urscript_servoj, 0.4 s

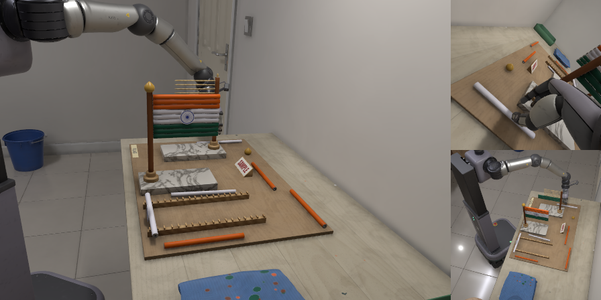R joints 97 20 -20 51 -21 -62 136, 463 -487 864, 7 -12 -99, -82 -58 1, 11, tips 12 23 104, 13 56 105, 5 37 62, -9 34 55. Torso joints 838. Base. Camera -643 -846 1257, 89 26 -37, 31 -95 6
servoj([1.6848, 0.3422, -0.3471, 0.8938, -0.3598, -1.0774, 2.3724])
rq_move(219)
set_thumb([0.012, 0.023, 0.104])
set_index([0.013, 0.056, 0.105])
set_middle([0.005, 0.037, 0.062])
set_ring([-0.009, 0.034, 0.055])
set_torso([0.838])
set_base([0.000, 0.000, 0.0000])

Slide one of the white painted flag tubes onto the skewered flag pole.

servoj([1.6180, 0.3632, -0.3282, 0.8096, -0.3478, -1.0785, 2.3591])
rq_move(218)
set_thumb([0.012, 0.022, 0.104])
set_index([0.012, 0.057, 0.105])
set_middle([0.005, 0.037, 0.061])
set_base([0.000, 0.000, 0.0001])
